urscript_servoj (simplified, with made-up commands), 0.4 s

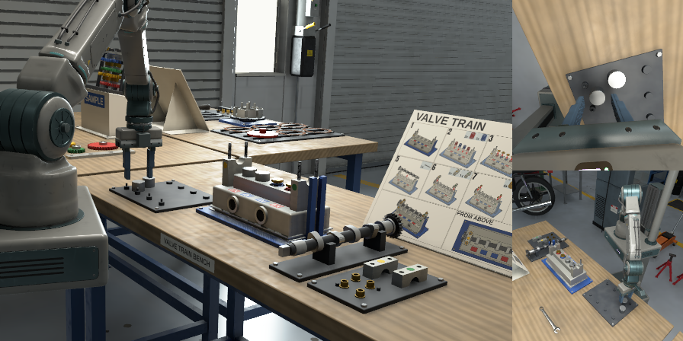R joints -52 46 15 91 -15 45 -26, 323 498 873, 0 0 -100, 99 16 0, 49. Torso joints 528. Base. Camera 50 -1123 1244, 34 92 -21, 94 -34 4
servoj([-0.9073, 0.7943, 0.2584, 1.5958, -0.2571, 0.7882, -0.4553])
rq_move(141)
set_torso([0.528])
set_base([0.000, 0.000, 0.0000])

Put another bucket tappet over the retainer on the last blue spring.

servoj([-0.9199, 0.8304, 0.2423, 1.5967, -0.2599, 0.7480, -0.4526])
set_base([0.000, 0.000, 0.0001])
